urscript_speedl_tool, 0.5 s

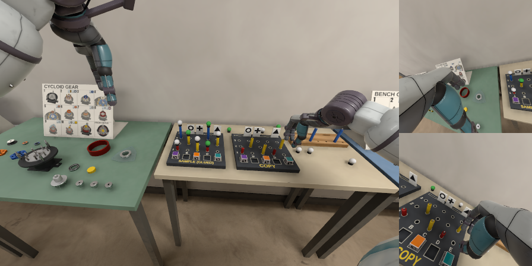R 414 419 558, -3 100 4, 7 -4 100, 28, tips 21 34 153, 34 82 154, 9 83 154. L -249 143 419, 0 100 0, 50 0 -86, 119, tips 22 14 152, 30 -130 154, 6 -130 154. Base. Camera 1351, 0 56 83, 100 0 0

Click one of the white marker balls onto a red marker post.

speedl(in_tool([-0.227, -0.012, 0.014, 0.02, -0.02, -0.01]), a=5) # right
rq_move(195) # right
set_thumb([0.000, 0.000, 0.000]) # right
set_index([0.000, 0.000, 0.000]) # right
set_middle([0.000, 0.000, 0.000]) # right
speedl(in_tool([0.000, 0.000, 0.000, 0.00, 0.00, 0.00]), a=5) # left
rq_move(0) # left
set_thumb([0.000, 0.000, 0.000]) # left
set_index([0.000, 0.000, 0.000]) # left
set_middle([0.000, 0.000, 0.000]) # left
set_base([0.000, 0.000, 0.000])
